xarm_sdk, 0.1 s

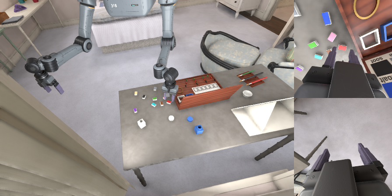R 519 -438 166, 0 0 -100, 0 -100 0, 94. L 366 320 51, 0 0 -100, 23 97 0, 42. Base. Camera 992 375 789, -62 -22 -75, -23 97 -9
right.set_servo_cartesian([519.1, -437.9, 166.5, -180.0, 0.0, 0.0])
right.set_gripper_position(850)
left.set_servo_cartesian([365.8, 319.7, 51.1, -180.0, -0.1, 167.0])
left.set_gripper_position(378)
base.move(0.0, 0.0, 0.0)

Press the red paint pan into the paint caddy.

right.set_servo_cartesian([519.2, -438.8, 166.9, -180.0, 0.0, 0.0])
left.set_servo_cartesian([366.0, 319.0, 32.1, -180.0, 0.0, 166.9])
base.move(0.1, 0.0, 0.0)
